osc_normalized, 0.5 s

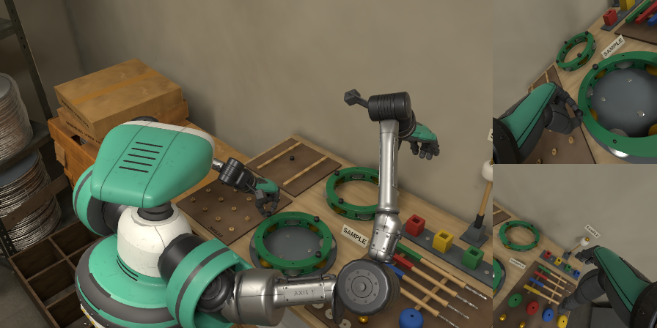R 536 -307 417, 0 0 -100, 100 0 0, 96, tips 15 -12 123, 21 106 124, 4 106 125, -13 107 122, -28 104 102. L 464 65 83, 1 0 -100, -100 9 -1, 4, tips 15 -34 124, 15 -61 125, 7 -44 66, -10 -42 58, -22 -41 53. Base. Camera -286 -774 1107, 50 62 -60, 74 -67 -6

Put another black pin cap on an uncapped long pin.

[0.000, 0.000, 0.000, 0.000, 0.000, 0.000, -1.00, 0.000, 0.000, 0.000, 0.000, 0.000, 0.000, 0.000, 0.000, 0.000, 0.000, 0.000, 0.000, 0.000, 0.000, 0.000, -0.008, -0.011, -0.042, 0.000, 0.000, 0.000, 0.99, 0.000, 0.000, 0.000, 0.006, 0.004, 0.001, 0.000, 0.000, 0.000, 0.000, 0.000, 0.006, 0.001, 0.001, 0.007, 0.000, 0.000, 0.000]
